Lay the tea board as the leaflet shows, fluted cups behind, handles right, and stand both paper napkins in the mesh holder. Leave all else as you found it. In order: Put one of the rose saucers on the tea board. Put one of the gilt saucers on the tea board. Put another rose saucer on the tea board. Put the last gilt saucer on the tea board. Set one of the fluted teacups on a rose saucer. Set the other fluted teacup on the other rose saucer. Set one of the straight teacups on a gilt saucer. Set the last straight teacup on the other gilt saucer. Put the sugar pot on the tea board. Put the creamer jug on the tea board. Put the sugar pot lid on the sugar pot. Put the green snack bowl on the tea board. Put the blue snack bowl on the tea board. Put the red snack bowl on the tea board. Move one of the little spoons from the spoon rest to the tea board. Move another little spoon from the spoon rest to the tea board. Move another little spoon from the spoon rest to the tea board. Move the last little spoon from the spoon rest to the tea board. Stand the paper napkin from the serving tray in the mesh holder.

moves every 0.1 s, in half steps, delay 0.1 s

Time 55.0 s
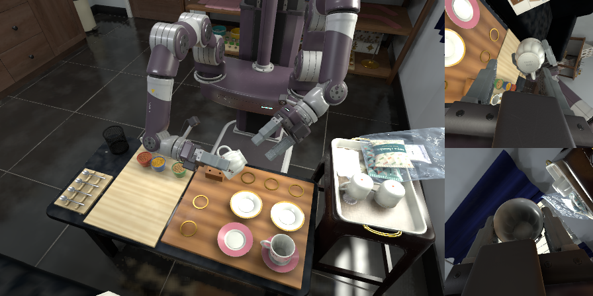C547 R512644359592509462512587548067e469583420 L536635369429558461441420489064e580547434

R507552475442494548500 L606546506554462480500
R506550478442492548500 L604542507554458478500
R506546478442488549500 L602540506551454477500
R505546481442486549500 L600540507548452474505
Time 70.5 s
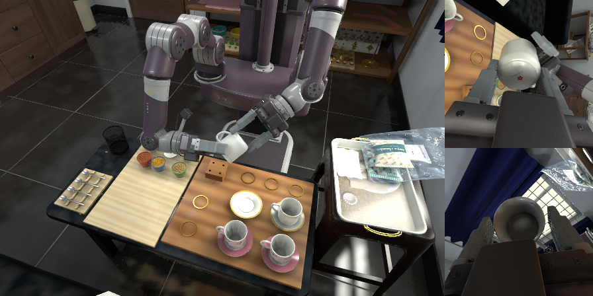C547 R511636371596494474521577560084e466581421 L515631375422549462440424526061e573546436

R501498502500500500470
hold
hold
hold
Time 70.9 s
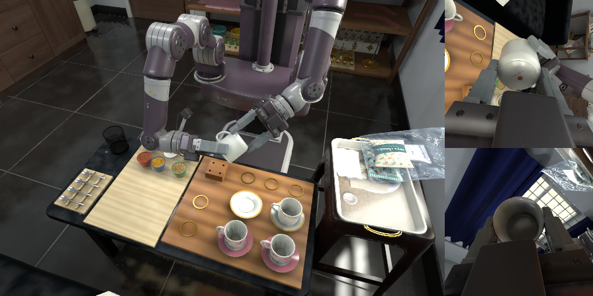C547 R511636371596494474521577560068e466581421 L515631375422549462440424526061e573546436

hold
hold
L501498502500500500517
hold
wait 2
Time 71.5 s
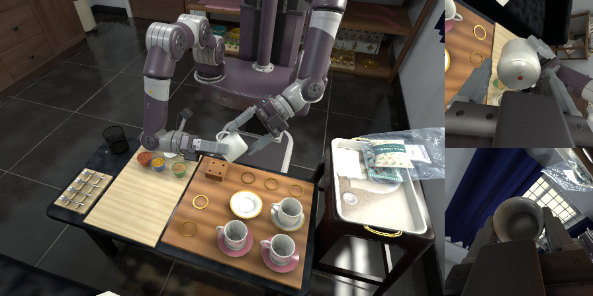C547 R511636371596494474521577560068e466581421 L515631375422549462440424526078e573546436

L510494504
L527488513
R503506501493502505500 L552490522504498494500
R508520499483502511500 L577504529514496486500
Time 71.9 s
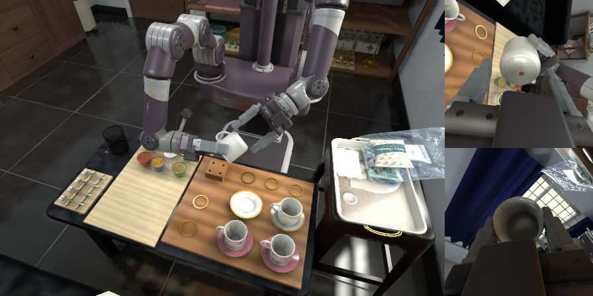C547 R511636371596494474521577560068e466581421 L519629377422549462440424526078e575546437

R514538498470504521500 L593518533521494478500
R516552498453506534500 L603528536528490473500
R516556496445504544500 L606532537532488468500
R516554496442500548500 L610532537534486462500
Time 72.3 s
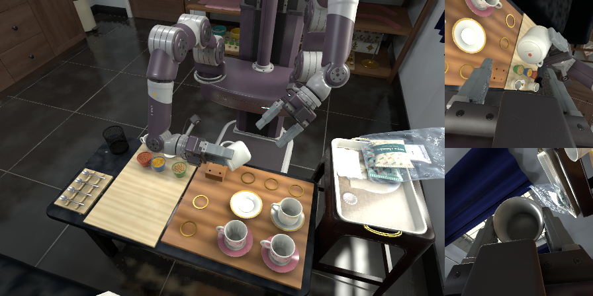C547 R514647371595508470501595531068e469583421 L542634384436570469425434507078e580541447

R514550497442496548500 L609532535535484458500
R513548499442494549500 L612532537536480455500
R512546497442490549500 L613532538535480453500
R512544497444486549500 L613530538531480455500
